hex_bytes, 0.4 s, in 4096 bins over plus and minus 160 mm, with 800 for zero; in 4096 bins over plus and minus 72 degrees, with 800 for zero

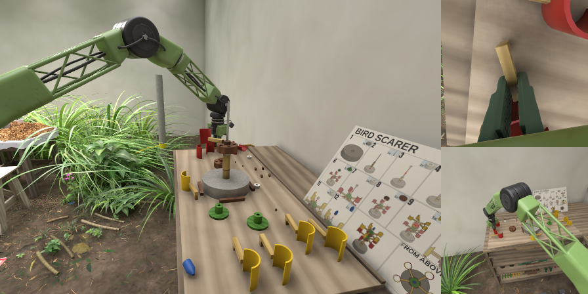R -8 386 1106, 0 100 0, 66 0 -75, 11. Base. Camera 413, 1 32 95, 100 -3 0

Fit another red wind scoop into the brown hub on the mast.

7F48046DA800800800FFF800800800
